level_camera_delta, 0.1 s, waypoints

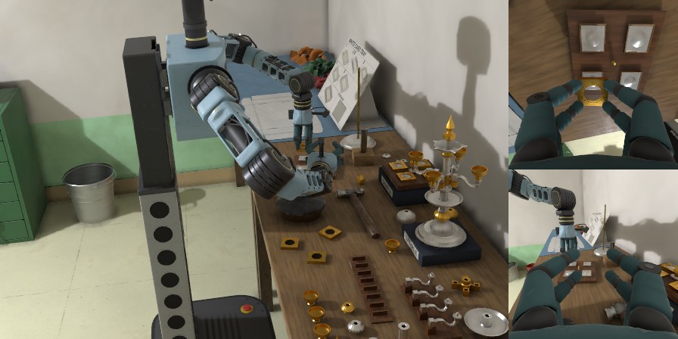R 167 782 1670, 21 0 98, 98 0 -21, 36, tips 19 -26 131, 19 26 131, -19 26 131, -19 -25 131. L 118 886 1956, 0 100 -1, -19 -1 -98, 29, tips 18 22 130, 19 -23 130, -19 -23 131, -19 22 130. Base. Camera 967, -3 45 89, 100 6 0

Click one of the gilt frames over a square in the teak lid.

R500500500500500500499t500500500i500500500m500500500r500500500 L501526501500500500486t500478491i500534484m500534483r500467483 B500500500
